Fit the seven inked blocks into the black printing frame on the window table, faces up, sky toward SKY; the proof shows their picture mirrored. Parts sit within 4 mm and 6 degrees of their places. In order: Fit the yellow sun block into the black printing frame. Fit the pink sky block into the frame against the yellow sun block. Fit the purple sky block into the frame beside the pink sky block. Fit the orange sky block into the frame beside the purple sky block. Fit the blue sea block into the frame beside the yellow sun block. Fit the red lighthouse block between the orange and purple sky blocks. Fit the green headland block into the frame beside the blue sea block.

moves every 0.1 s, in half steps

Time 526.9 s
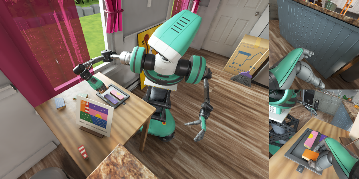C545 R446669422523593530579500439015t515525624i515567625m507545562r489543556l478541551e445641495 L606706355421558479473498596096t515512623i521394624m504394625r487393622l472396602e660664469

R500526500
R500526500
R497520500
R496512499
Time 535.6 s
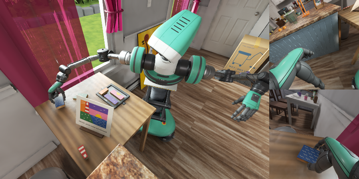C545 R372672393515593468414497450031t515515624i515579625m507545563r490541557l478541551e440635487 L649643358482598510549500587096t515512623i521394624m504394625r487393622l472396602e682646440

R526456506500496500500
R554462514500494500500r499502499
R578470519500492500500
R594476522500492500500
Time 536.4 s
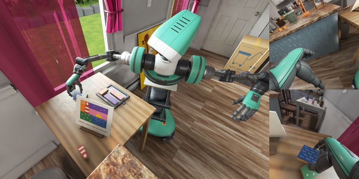C545 R406661401517594469419496442032t515515624i515579625m507545563r490543556l478542551e451644502 L649643358482598510549500587096t515512623i521394624m504394625r487393622l472396602e682646440

R603488524500490497500e540518536
R599490523501490498500e540520533
R581500518501492498500e535516527
R561508512498492499500e530512520
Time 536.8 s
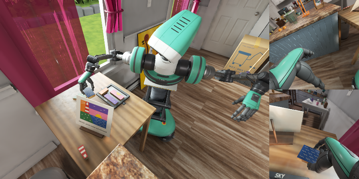C545 R425660405519594470422496438032t515515624i515579625m507545563r490543556l478542551e460648510 L649643358482598510549500587096t515512623i521394624m504394625r487393622l472396602e682646440

R533508507
hold
R502500501501498498500
hold
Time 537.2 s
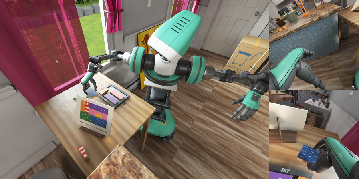C545 R428661406520593470423496436032t515515624i515579625m507545563r490543556l478542551e462649511 L649643358482598510549500587096t515512623i521394624m504394625r487393622l472396602e682646440

hold
Re499522489
Re499548476
Re501558467 Le502494504
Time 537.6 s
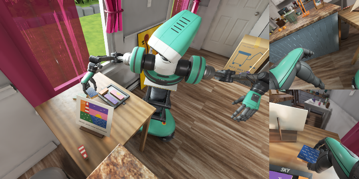C545 R428661406520593470423496436032t515515624i515579625m507545563r490543556l478542551e462654509 L649643358482598510549500587096t515512623i521394624m504394625r487393622l472396602e682646439

Re501558464
Re502556460
Re503556459
Re504552454
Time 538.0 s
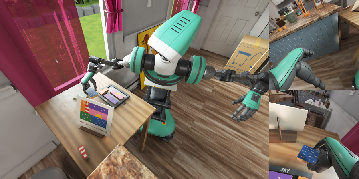C545 R428661406520593470423496436032t515515624i515579625m507545563r490543556l478542551e463666501 L649643358482598510549500587096t515512623i521394624m504394625r487393622l472396602e682645440

R500500500e506552453
Re507550448
Re507542451
hold
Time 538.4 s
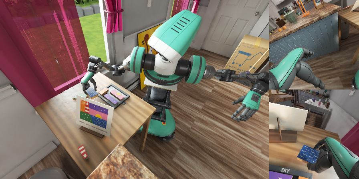C545 R428661406520593470423496436032t515515624i515579625m507545563r490543556l478542551e464676491 L649643357482598510549500587096t515512623i521394624m504394625r487393622l472396602e682645440

hold
hold
hold
R501498496 B500500498
R503498490 B500500496
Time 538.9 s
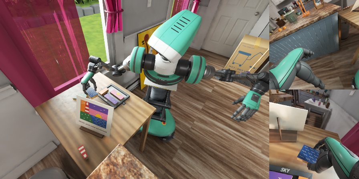C545 R428661406520593471423496436032t515515624i515579625m507545563r490543556l478542551e464676490 L648643357482598510549500587096t515512623i521394624m504394625r487393622l472396602e682645440

R507498485500498500500 B500500493
R509498479500496500500 B500500490
R512500473500494500500 B499499487
R514500470500494500500 B499499485
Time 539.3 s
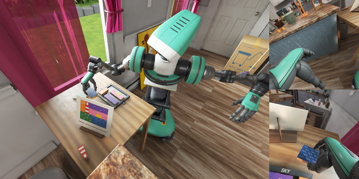C545 R428661405520593471423496436032t515515624i515579625m507545563r490543556l478542551e463675492 L645643355482598511551500586096t515512623i521394624m504394625r487393622l472396602e682645437

R515500468500494500500 B499499483
R517498465500492500500 B500499481
R518498459500492500500 B500499479
R520498455498492499500 L500500500 B499499478
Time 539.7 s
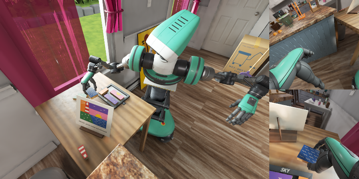C545 R428661406520594471423497436032t515515624i515579625m507545563r490543556l478542551e459673495 L639643351482598512556500583096t515512623i521394624m504394625r487393622l472396602e679645431

R521498456498492499500 B499499477
R522498457499490502500 B499499477
R521498454499490502500 B499499476
R521500452500490500500 B499499476
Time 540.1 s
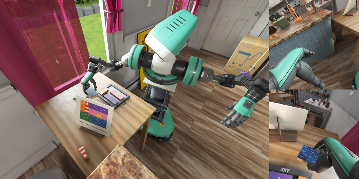C545 R428661406520594471423496436032t515515624i515579625m507545563r490543556l478542551e456669500 L631643347483598513561500579096t515512623i521394624m504394625r487393622l472396602e677645424

R521498454498492499500 B500499477
R521498456498492499500 B500499478
R521498459500492500500 B499499478
R518498462500492500500 B499499479
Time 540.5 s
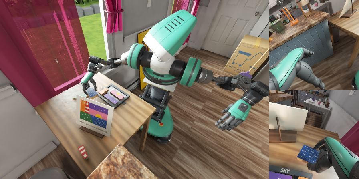C545 R427661406520594471423497436032t515515624i515579625m507545563r490543556l478542551e452665505 L622644343484598514567500575096t515512623i521394624m504394625r487393622l472396602e673645417

R517498466497492501500 B499499482
R515498470498494499500 B499499484
R513500473500494500500 B500499486
R510498478 B500499488
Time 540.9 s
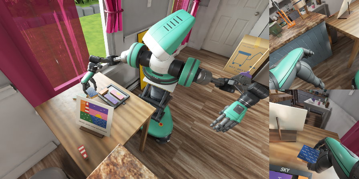C545 R427661407520593471423496436032t515515624i515579625m507545563r490543556l478542551e450661509 L616643341485598515570500571096t515512623i521394624m504394625r487393622l472396602e670645412

R506498481500496500500 B500500491
R504498486 B500500494
R504498495 B500500496
hold
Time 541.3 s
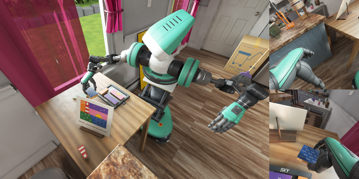C545 R427661407520594471423497437032t515515624i515579625m507545563r490543556l478542551e449659510 L613643340485598515572500570096t515512623i521394624m504394625r487393622l472396602e669645410

hold
R500498500
hold
hold
hold
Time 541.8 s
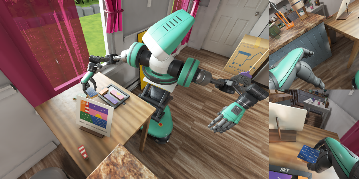C545 R427661407520593471423497437032t515515624i515579625m507545563r490543556l478542551e449659510 L613643340485598515572500570096t515512623i521394624m504394625r487393622l472396602e669645410

R525498487500496500500
R553498473500492500500
R570496463500490500500
R578494460500490500500
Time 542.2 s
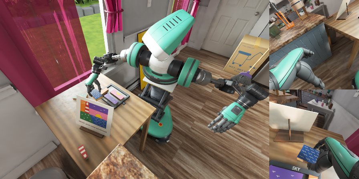C545 R438661401521594472426497433032t515515624i515579625m507545563r490543556l478542551e446655509 L613643340485598515572500570096t515512623i521394624m504394625r487393622l472396602e669645410

R584494458498490499500
R584496458498490499500
R581496459498492499500e474484450
R578496460499492497500
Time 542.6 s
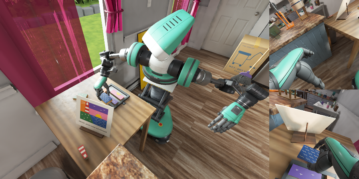C545 R456660392523593473430496428032t515515624i515579625m507545563r490543556l478542551e440647502 L613643340485598515572500570096t515512623i521394624m504394625r487393622l472396602e669645410

R568496464499490497500
R551496472500490500500
R529496484
R511498496
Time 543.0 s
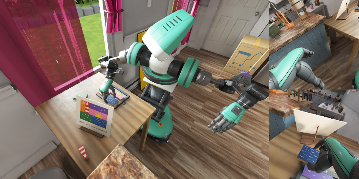C545 R465660387525593474434497425032t515515624i515579625m507545563r490543556l478542551e439654489 L613643340485598515572500570096t515512623i521394624m504394625r487393622l472396602e669645410

hold
hold
R500498500500498500500
R501500498
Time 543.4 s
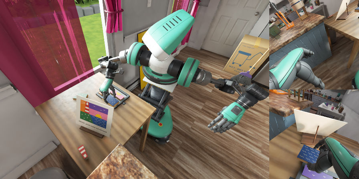C545 R465660387525593474435497424032t515515624i515579625m507545563r490543556l478542551e439654489 L613643340485598515572500570096t515512623i521394624m504394625r487393622l472396602e669645410

R502500496 B500500498
R504498495 B500500497
R504498495500498500500 B500500495
R506498492 B500500495
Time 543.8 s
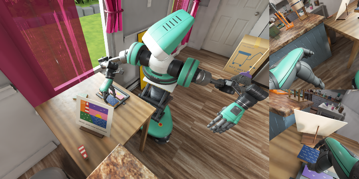C545 R465660387525593475435497424032t515515624i515579625m507545563r490543556l478542551e439654489 L612643340485598515572500569096t515512623i521394624m504394625r487393622l472396602e669645409

R508500490500498500500 B500499493
R509500489498496499500 B499499492
R510498487 B499500491
R512498486500496500500 B500500490
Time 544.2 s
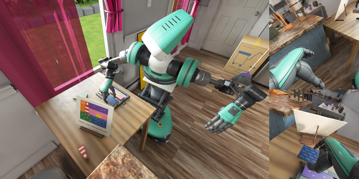C545 R465660387525593474435496424032t515515624i515579625m507545563r490543556l478542551e439656489 L609643339486598515574500567096t515512623i521394624m504394625r487393622l472396602e667645407

R516498482500496500500 B500499489
R514500480500494500500 B500499487
R515500482500494500500 B499500486
R518498481500494500500 B499500485
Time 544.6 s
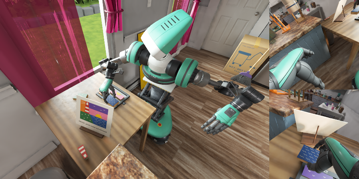C545 R465660387525593474435497424032t515515624i515579625m507545563r490543556l478542551e440658488 L603643338486598516577500564096t515512623i521394624m504394625r487393622l472396602e665645403

R521498478500494500500 B499499484
R519498475500494500500 B500499483
R519500475500494500500 B500499483
R522498471500492500500 B499499482
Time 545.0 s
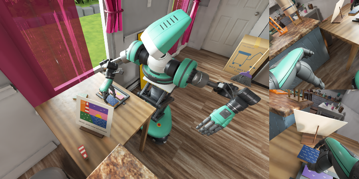C545 R465660387525593475435497424032t515515624i515579625m507545563r490543556l478542551e442660487 L597643336487598517580500561096t515512623i521394624m504394625r487393622l472396602e661645399

R524498470500492500500 B499499481
R525496472498492499500 B499499480
R524498471498492499500 B499499479
R524500469500492500500 B499499478
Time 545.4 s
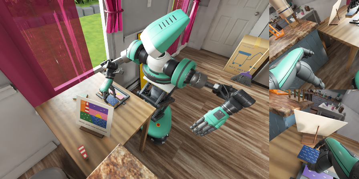C545 R465660387525593474435497424032t515515624i515579625m507545563r490543556l478542551e443661487 L589643335488598517583500556096t515512623i521394624m504394625r487393622l472396602e657645394

R526500467500492500500 B500499477
R528498465500490500500 B500499477
R527498465500490500500 B499499477
R528498467498490500500 B499499476
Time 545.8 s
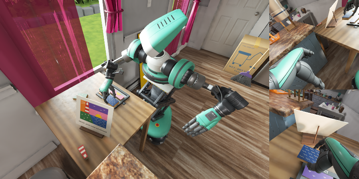C545 R465660387525593475435497424032t515515624i515579625m507545563r490543556l478542551e445662486 L579644334490598518587500550096t515512623i521394624m504394625r487393622l472396602e652645388

R530498466498490500500 B499499475
R530498464500490500500 B499499475
R529500461500490500500 B499499475
R530498463500490500500 B499498475
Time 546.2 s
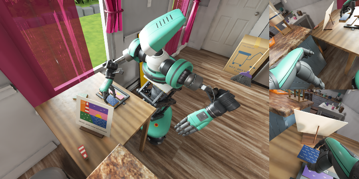C545 R465660387525593475435497424032t515515624i515579625m507545563r490543556l478542551e448662487 L569643334491598519590500543096t515512623i521394624m504394625r487393622l472396602e646645382

R529498465498490500500 B499498475
R529498464498490500500 B499499475
R530498464500490500500 B499499474
R531498461500490500500e503490464 B499499474
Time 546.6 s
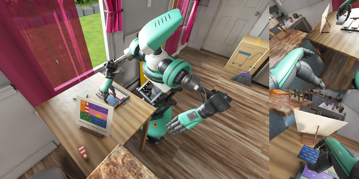C545 R465660387525593475435497424032t515515624i515579625m507545563r490543556l478542551e451662488 L559644335492598520593500536096t515512623i521394624m504394625r487393622l472396602e639645377

R531500462500490500500 B499499474
R530498464498490500500 B499499474
R531498463498490500500 B499499475
R530498463500490500500 B499499475
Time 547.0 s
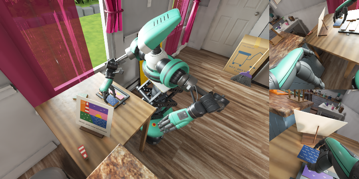C545 R465660387526593474435497424032t515515624i515579625m507545563r490543556l478542551e453661490 L549643336494598520596500529096t515512623i521394624m504394625r487393622l472396602e632645372

R530500464500490500500 B499499475
R529500464500490500500 B499498475
R527498465498492500500 B499499476
R528498466498492500500 B500499477
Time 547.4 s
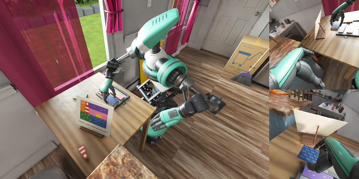C545 R465660387525593474435497424032t515515624i515579625m507545563r490543556l478542551e456660491 L539643338495598520598500522096t515512623i521394624m504394625r487393622l472396602e624645369

R528498466500492500500 B500499477
R527498466500490500500 B499499478
R525498469500490500500 B499499478
R525498471500492500500 B499499479
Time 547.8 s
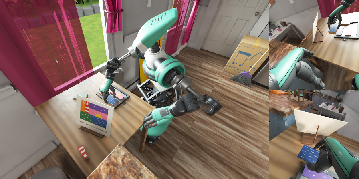C545 R465660387526593474435497424032t515515624i515579625m507545563r490543556l478542551e459659492 L532644340497598521599500517096t515512623i521394624m504394625r487393622l472396602e617645365

R525498471498492500500 B499499480
R523500473498492500500 B499499480
R523498474500494500500 B500499481
R520498474500494500500 B500499482
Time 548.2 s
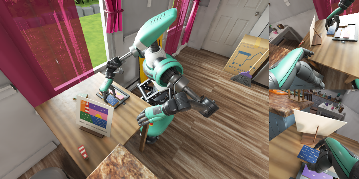C545 R465660387525593474435497424032t515515624i515579625m507545563r490543556l478542551e462658493 L523643343498598521599500510096t515512623i521394624m504394625r487393622l472396602e611645363

R518500475500494500500 B499499483
R518498476500494500500 B499499484
R519496480500494500500 B499499485
R517498480500494500500 B500500487
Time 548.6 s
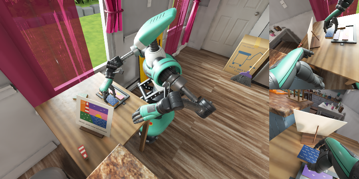C545 R465660388525593474434497425032t515515624i515579625m507545563r490543556l478542551e464656494 L517643346499598521600500505096t515512623i521394624m504394625r487393622l472396602e606645361

R515500481498494501500e500492487 B500500487
R513500483 B500499488
R510500486500496500500 B499499489
R511496488500496500500 B499500491
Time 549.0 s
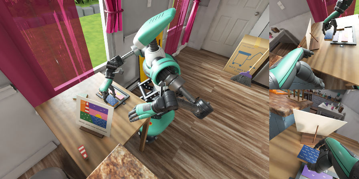C545 R464660388525593474435497424032t515515624i515579625m507545563r490543556l478542551e465655495 L513643348500598521600500502096t515512623i521394624m504394625r487393622l472396602e602645360

R511496490 B500500492
R509498490500498500500 B500500493
R505500492500498500500 B500499495
R504500494500498500500 B500499496
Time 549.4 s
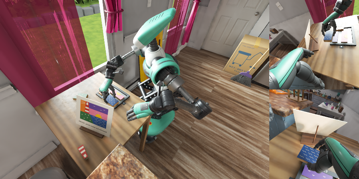C545 R465660387525593474434497425032t515515624i515579625m507545563r490543556l478542551e467655495 L511644348500598521600500500096t515512623i521394624m504394625r487393622l472396602e600645359

R505498496 B500500497
hold
hold
R502498499
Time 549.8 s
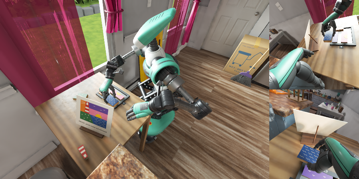C545 R465660387525593474434497425032t515515624i515579625m507545563r490543556l478542551e467655495 L511644349500598521600500500096t515512623i521394624m504394625r487393622l472396602e599645359

hold
hold
hold
E503500
E519499
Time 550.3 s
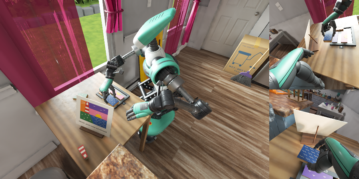C545 R465660387525593474434497425032t515515624i515579625m507545563r490543556l478542551e467654495 L510643349500598521600500500096t515512623i521394624m504394625r487393622l472396602e599645359

E548498
E583497
E613496
E633495
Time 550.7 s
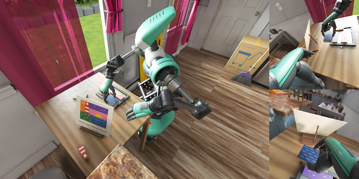C545 R465660387525593474434497425032t515515624i515579625m507545563r490543556l478542551e467654495 L510643349500598521600500500096t515512623i521394624m504394625r487393622l472396602e599645359

E639495
E631495
E608496
E573497
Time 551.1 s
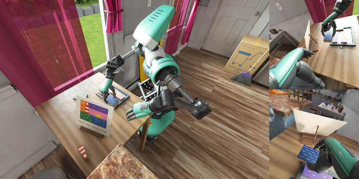C545 R465660387525593474434497425032t515515624i515579625m507545563r490543556l478542551e467654495 L510643349500598521600500500096t515512623i521394624m504394625r487393622l472396602e599645359

hold
hold
hold
hold
hold
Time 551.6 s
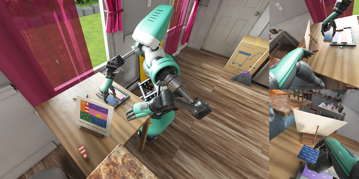C545 R465660387525593474434497425032t515515624i515579625m507545563r490543556l478542551e467654495 L510643349500598521600500500096t515512623i521394624m504394625r487393622l472396602e599645359

hold
R502498504
R513496525e485492526
R523496548e479492548
R532500568e484508561
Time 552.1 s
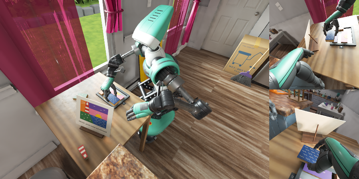C545 R467660392525593474434496425032t515515624i515579625m507545563r490543556l478542551e465654500 L510644349500598521600500500096t515512623i521394624m504394625r487393622l472396602e599645359

R536508578
R539514580500498500500
R539516580
R538518582
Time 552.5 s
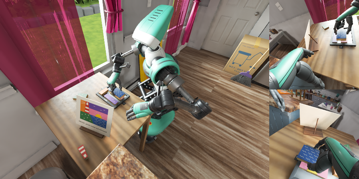C545 R475662408524593473435496425032t515515624i515579625m507545563r490543556l478542551e464659514 L510644349500598521600500500096t515512623i521394624m504394625r487393622l472396602e599645359

R537518579
R531520563
R521520545
R511514524
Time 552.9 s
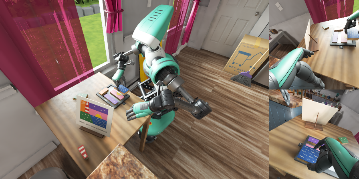C545 R481666421525593473435496425032t515515624i515579625m507545563r490543556l478542551e467664526 L511643349500598521600500500096t515512623i521394624m504394625r487393622l472396602e599645359

hold
hold
R500498500
R502500501
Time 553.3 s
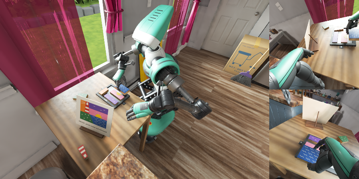C545 R482667423525593474435496424032t515515624i515579625m507545563r490543556l478542551e467664527 L510643349500598521600500500096t515512623i521394624m504394625r487393622l472396602e599645359

R502508501502500501500
R501516498
R498518496
R494516494
